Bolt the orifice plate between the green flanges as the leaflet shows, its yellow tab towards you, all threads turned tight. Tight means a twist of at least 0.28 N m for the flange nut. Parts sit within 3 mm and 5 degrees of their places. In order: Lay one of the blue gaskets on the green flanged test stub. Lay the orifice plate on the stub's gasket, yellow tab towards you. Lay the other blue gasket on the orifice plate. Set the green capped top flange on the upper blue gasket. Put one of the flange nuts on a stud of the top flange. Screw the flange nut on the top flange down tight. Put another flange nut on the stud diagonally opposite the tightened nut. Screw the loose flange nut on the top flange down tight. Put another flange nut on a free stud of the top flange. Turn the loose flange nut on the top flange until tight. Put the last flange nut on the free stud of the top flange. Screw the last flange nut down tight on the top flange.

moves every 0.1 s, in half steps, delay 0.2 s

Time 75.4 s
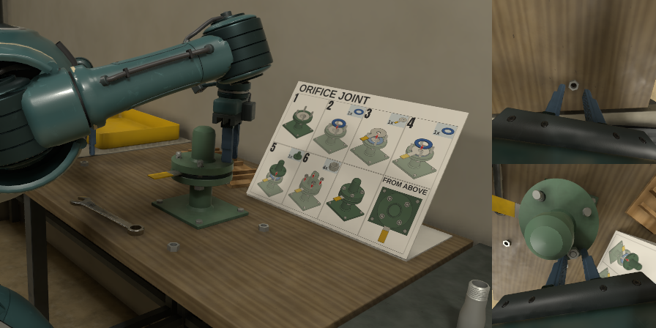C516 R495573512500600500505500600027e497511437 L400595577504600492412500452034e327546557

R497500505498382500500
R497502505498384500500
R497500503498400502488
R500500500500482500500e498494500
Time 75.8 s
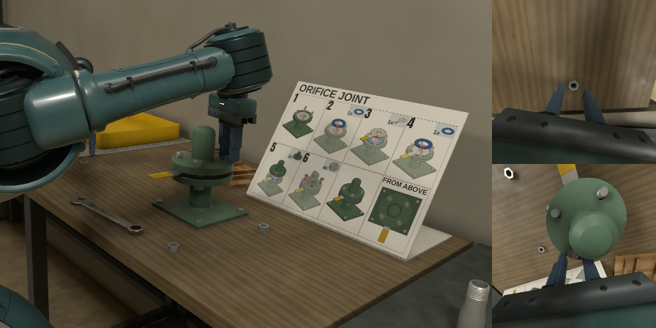C516 R494573513500600500425500566027e498515438 L400595577504600492412500452034e327546557

R503500497502570498500
R503500495502610500500
R501500494502618500500
R501500494500618500500
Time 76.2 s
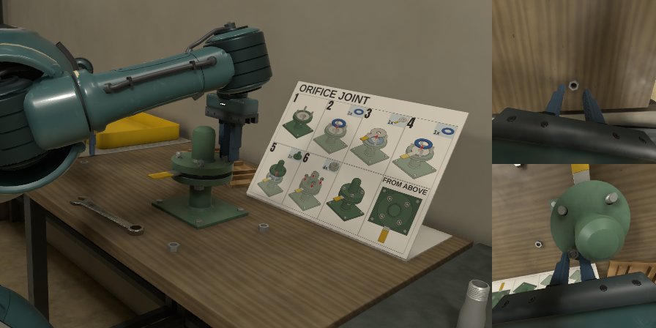C516 R495573513500600500447500585018e497514437 L400595577504600492412500452034e327546557

R499500494502616500500
R499500494502618498500e495478495
R497500495502618500500
R497500497502616500500
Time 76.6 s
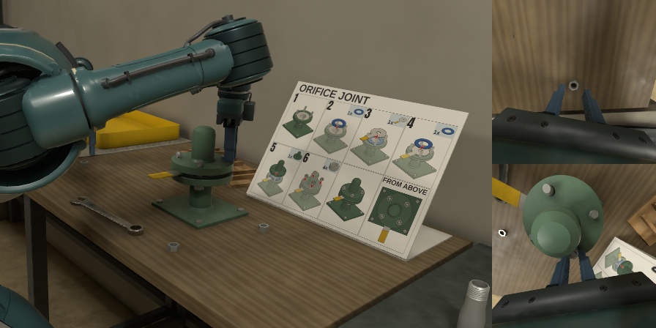C516 R495573511500600500534500594018e497510436 L400595577504600492412500452034e327546557

R497500497502600498509
R500498502500518498500
R503498505500430500500
R503502505500390502500e506516501
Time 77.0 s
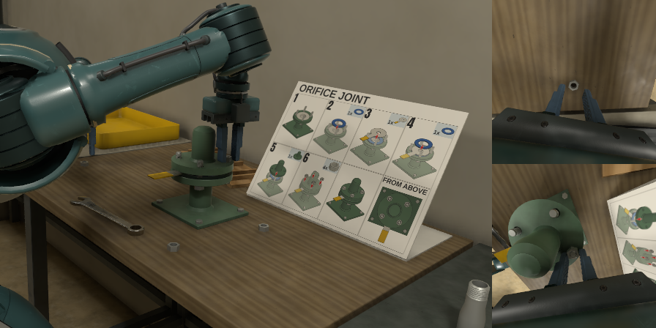C516 R494573511500600500579500561027e496508436 L400595577504600492412500452034e327546557

R503502503498384500500
R501500506498382500500
R501500506498384502500
R499500506498382502500
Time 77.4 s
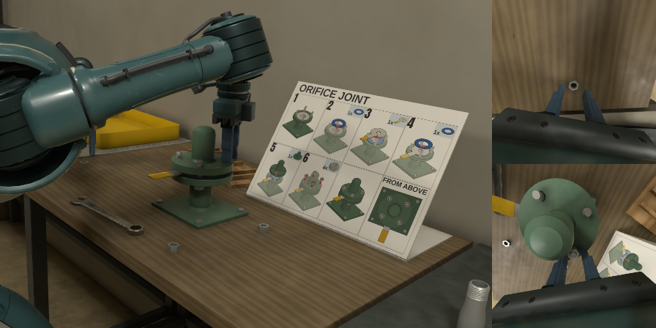C516 R495573512500600500505500600027e497512437 L400595577504600492412500452034e327546557

R497500505498382500500
R495502503498384500500e501510504
R497500503498400500488
R500500500500482500500
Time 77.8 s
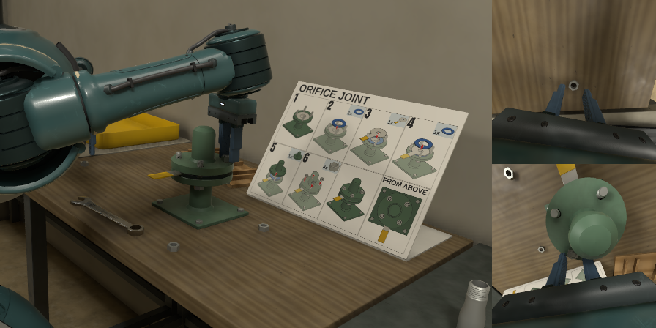C516 R494573513500600500425500566027e498515438 L400595577504600492412500452034e327546557

R503500497502570500500
R503500495502610500500
R503500495502618500500e497480495
R501500494502618500500
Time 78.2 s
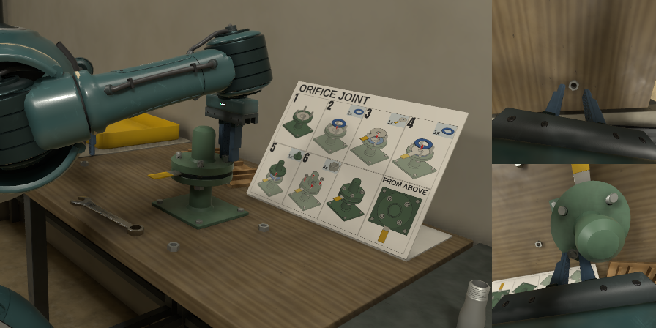C516 R495573513500600500447500585018e498515437 L400595577504600492412500452034e327546557

R501500494502618500500
R499500494502618498500
R499500496502616498500
R497500495502616500500e493478496
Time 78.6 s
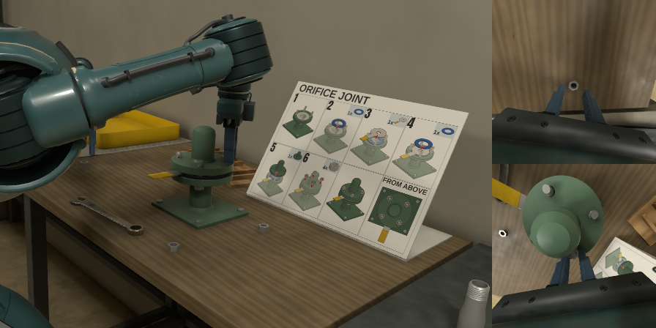C516 R495573511500600500534500594018e497511436 L400595577504600492412500452034e327545557

R497500497502610498500
R498500500502568498500
hold
hold
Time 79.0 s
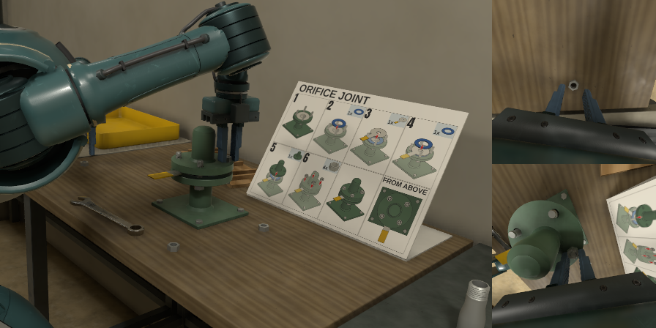C516 R494573510500600500588500547018e496507436 L400595577504600492412500452034e327546557

R502500502500500500500
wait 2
R503500503500450500509
R505500505500400500500
R505500507500382500500
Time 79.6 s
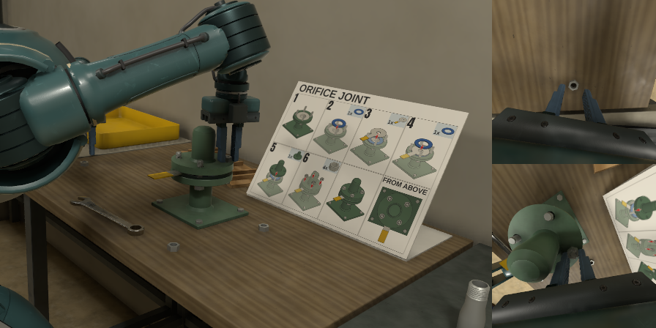C516 R494573510500600500586500550018e496508436 L400595577504600492412500452034e327546557

R503500507498382500500
R501500506498382502500e503516507
R499500506498382502500
R499500506498382500500
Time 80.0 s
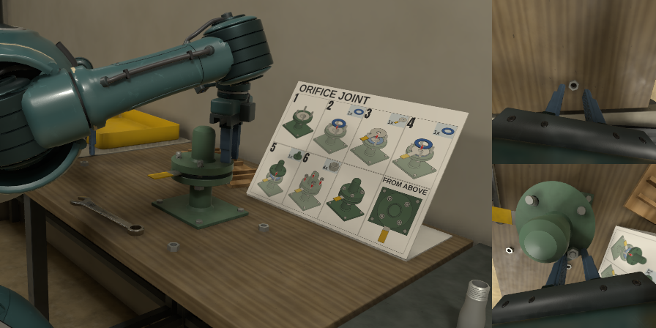C516 R495573512500600500516500599027e497512437 L400595577504600492412500452034e327546557

R497500505498384500500
R497502503498384500500
R497500503498398502488e500506502
R500500500500482502500
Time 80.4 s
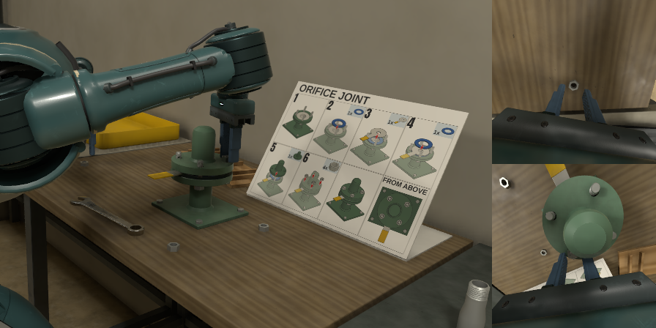C516 R494573513500600500433500574027e498516438 L400595577504600492412500452034e327546557

R503500497502572498500
R503500495502610498500
R503500495502616500500
R501500494502618500500
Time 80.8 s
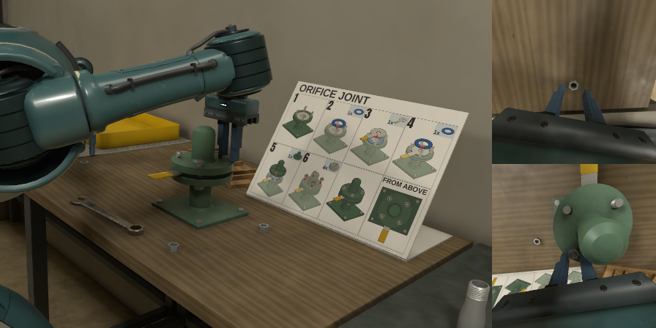C516 R494573513500600501438500579021e498514437 L400595577504600492412500452034e327546557

R501500494502618500500e495480495
R499500494502618500500
R499500496502616498500
R497500495502618498500
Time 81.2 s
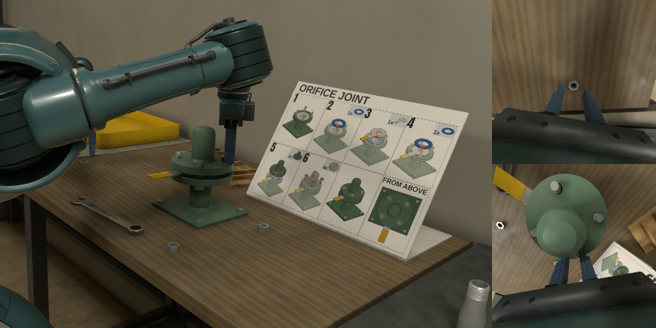C516 R495574511500600500523500597021e497511436 L400595577504600492412500452034e327546557

R497500497502602498510
R500498500500516498506
R503498503500430500500e502504500
R503500505500392502500
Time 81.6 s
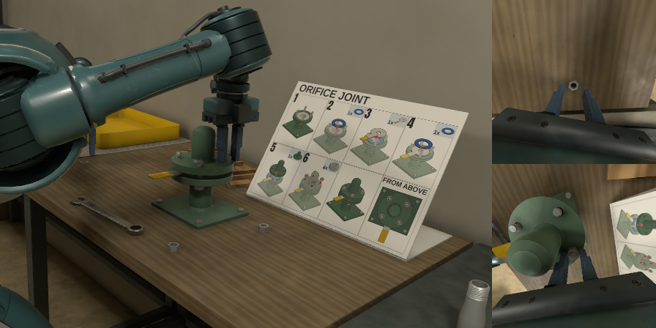C516 R494574511500600500582500557028e496508436 L400595577504600492412500452034e327546557

R503502505498382500500
R501502506498382500500
R499500506498382500500
R499500506498382500500
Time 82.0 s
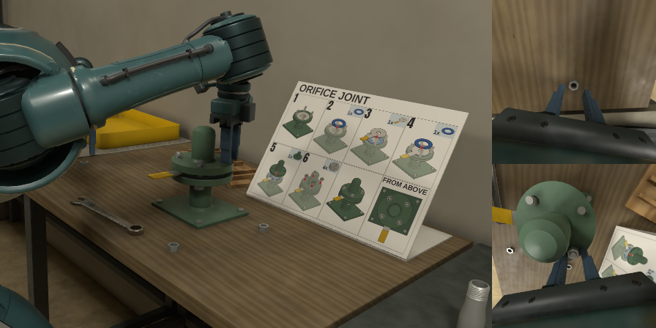C516 R495573512500600500516500599027e497512437 L400595577504600492412500452034e327546557

R499500506498384502500
R497500505498384502500e499508504
R495500503498400500488
R498500500500482500500
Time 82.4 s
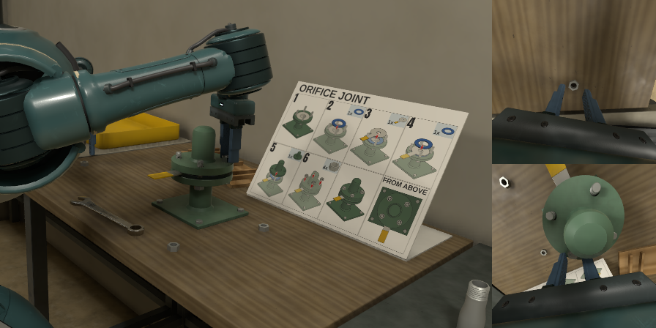C516 R494573513500600500433500574027e498515438 L400595577504600492412500452034e327546557

R503502497502570500500
R505502495502610500500
R503500495502616500500
R503500495502616500500
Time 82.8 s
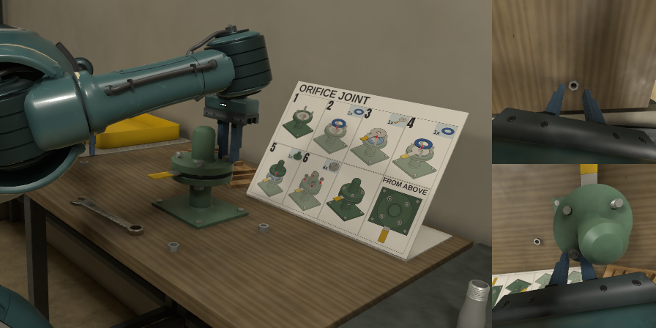C516 R494573513500600500438500579021e498515437 L400595577504600492412500452034e327546557

R501500494502618498500e497480495
R499500494502618498500
R499500496502616498500
R499500496502616500500e493478496
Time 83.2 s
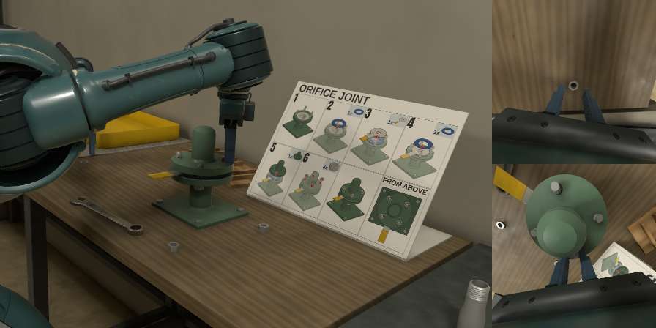C516 R495573511500600500523500597021e497511436 L400595577504600492412500452034e327546557

R498500498502602500510
R500500500500518498506
R503500503500430498500
R505500505500390500500
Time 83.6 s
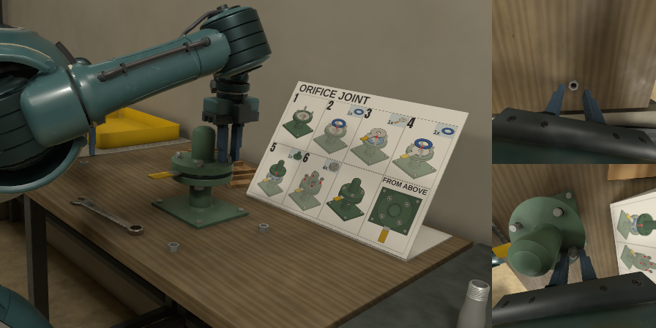C516 R494574511500600500583501556021e496508436 L400595577504600492412500452034e327546557

R503500505498382500500
R501500506498382500500
R499502506498382502500e501512506
R499502506498382502500
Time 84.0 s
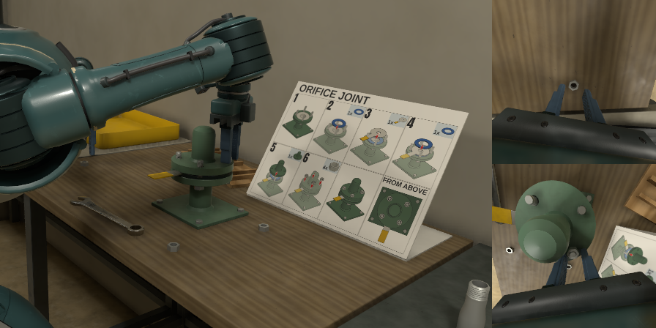C516 R495573512500600500516500599027e498513437 L400595577504600492412500452034e327546557

R497500505498384500500
R497500505498384500500
R495500503498398502488
R500500500500472500500
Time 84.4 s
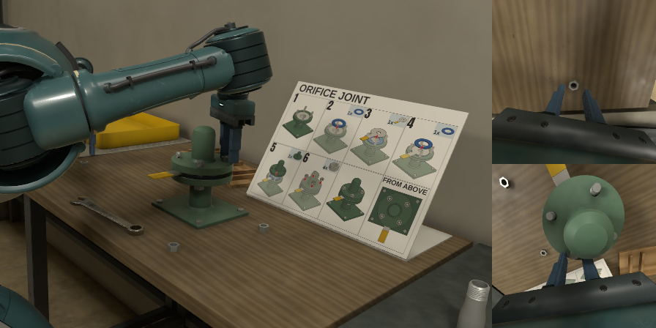C516 R494574513500600500433500574027e498516438 L400595577504600492412500452034e327546557

R502500498502552500500
R505500497502586500500
R503500497500592500500e497484497
R503498497500594498500
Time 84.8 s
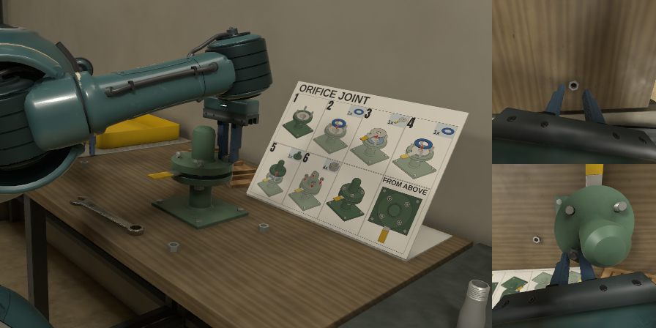C516 R494574513500600500430500572018e498516437 L400595577504600492412500452034e327546557

R503498497502594498500
R501498496502592498500
R501498496502586498500
R500498498500554500500
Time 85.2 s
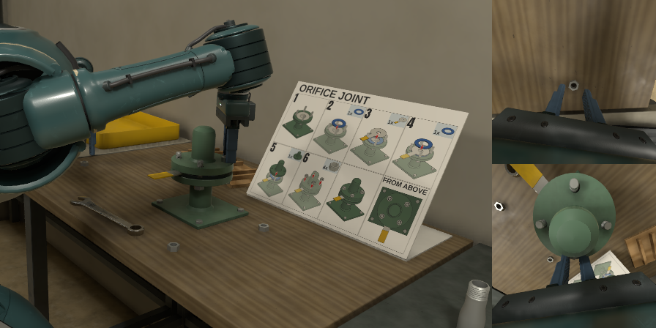C516 R495574512500600500495500600018e497513437 L400595577504600492412500452034e327546557

R502498500500518500500
R502498500
hold
R502498500500494500510
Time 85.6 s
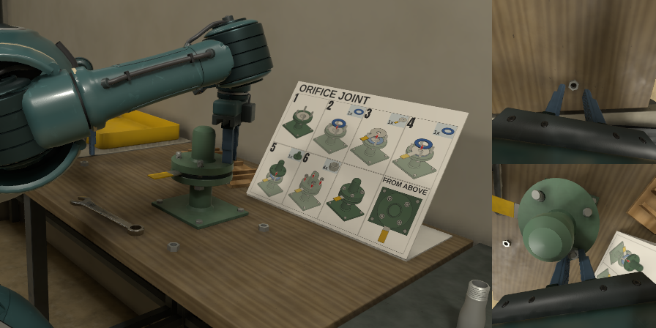C516 R495574511500600500527500596018e497512436 L400595577504600492412500452034e327546557

R500498502500460500509
R499498504500426500500
R497502503500412500500e502508502
R495502503498408500500
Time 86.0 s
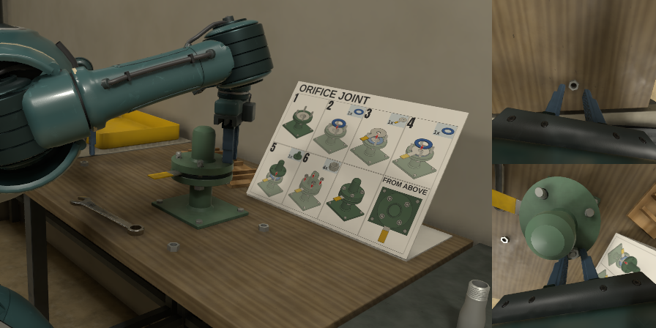C516 R495573512500600500507500600027e498513437 L400595577504600492412500452034e327546557

R494500501498408500500
R496500499498414502481
R498500500500448502500
R500502500500484500500
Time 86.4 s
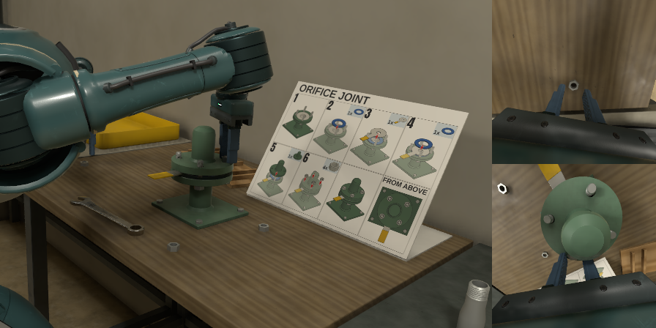C516 R494573512500600500441500581023e498515437 L400595577504600492412500452034e327546557

hold
R500502500500506500500
R500502498500540500500
R500500498500576498500
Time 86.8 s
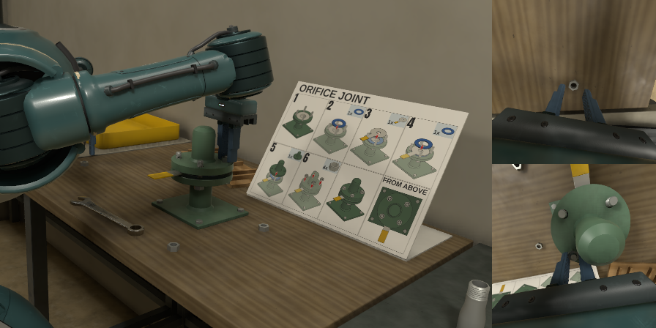C516 R494573512500600500430500572018e498516437 L400595577504600492412500452034e327546557

R500500498500586498500e496486499
R500500498500582498500
R500500498502576498500
R500500498502572498500
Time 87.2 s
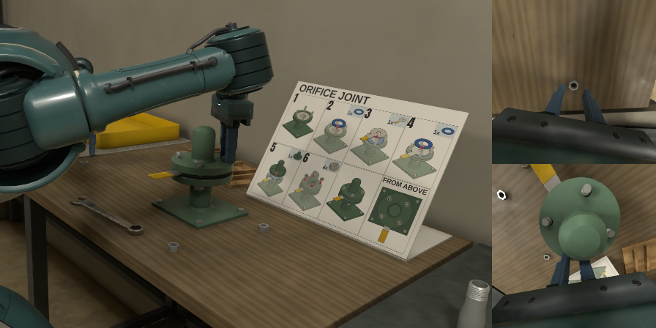C516 R494573512500600500477500597018e498513437 L400595577504600492412500452034e327546557

R500500500502564500500
R500500500502558500500e496488501
R500500500502550500500
R500500500502546500500
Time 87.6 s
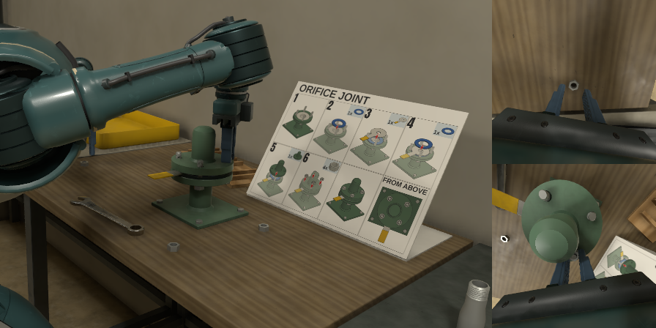C516 R494574512500600500529500596018e497511437 L400595577504600492412500452034e327546557

R500500500502540500500
R500500500502532498500
R500500500502518498500
hold
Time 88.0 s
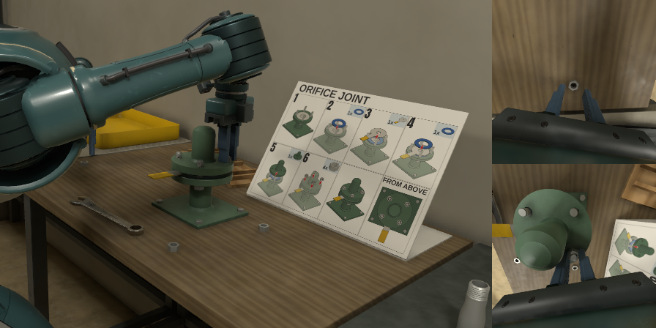C516 R494574511500600500559500581018e496510437 L400595577504600492412500452034e327546557

hold
R502500502500460500510
R502500502500422500509
R502500502500410500500
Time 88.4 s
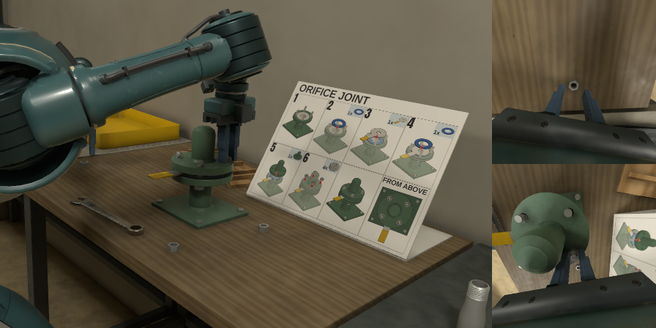C516 R494574511500600500559500581018e497510437 L400595577504600492412500452034e327546557

R500500500498408500500e502508500
R500500500498410500500
R500500502500416502481
R500500502500448502500
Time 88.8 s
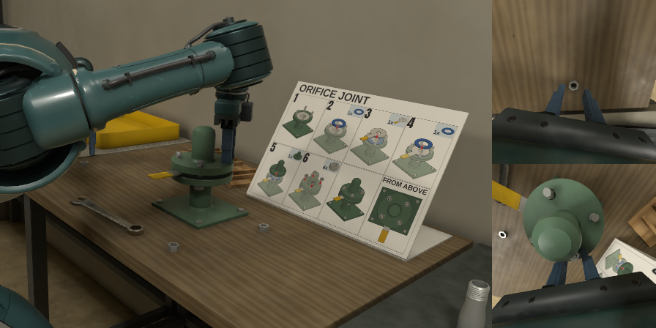C516 R494574512501600500494500600027e497513437 L400595577504600492412500452034e327546557

hold
hold
R500500500500508500500
R500500498500542498500
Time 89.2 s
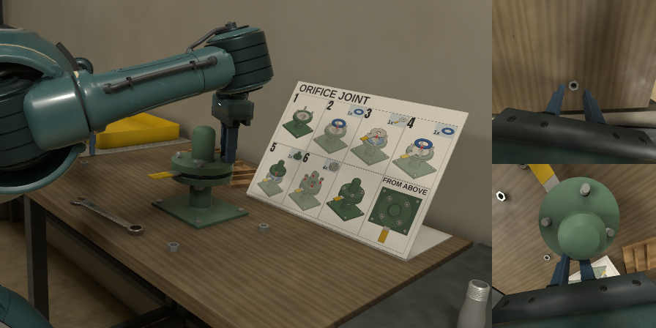C516 R494573512500600500463499593018e498514437 L400595577504600492412500452034e327546557

R500500498500578498500
R500500498500588500500
R500500498500580500500e494482501
R500500500502572500500
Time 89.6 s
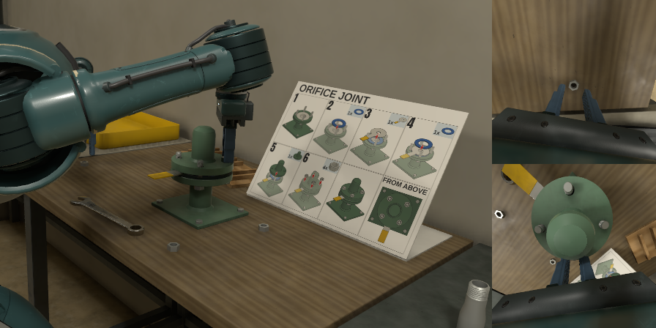C516 R494573512500600500502500600018e497513437 L400595577504600492412500452034e327546557

R500500500502564500500
R500500500500552498500
R500500500500542498500
R500500500502528500500
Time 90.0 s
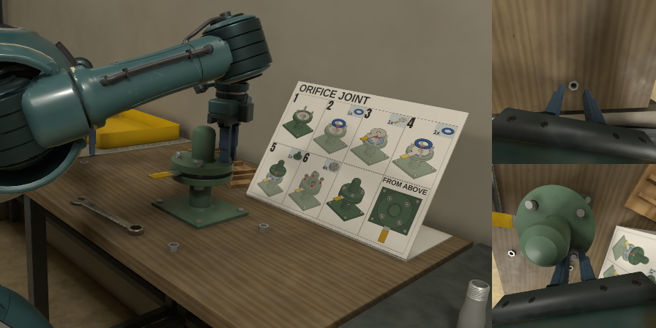C516 R494574512500600500549500587018e496510437 L400595577504600492412500452034e327546557

R500500500502514500500
hold
hold
L503508497
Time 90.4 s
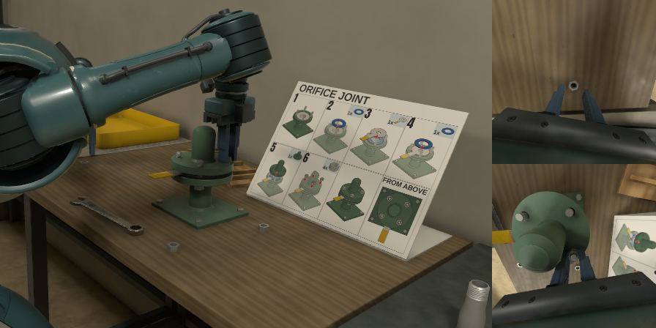C516 R494574511500600500561500579018e496510436 L400595577504600492412500452034e327546557

L505516495500502500500
L505520497500504500500
L503522497500504500500
L500518498
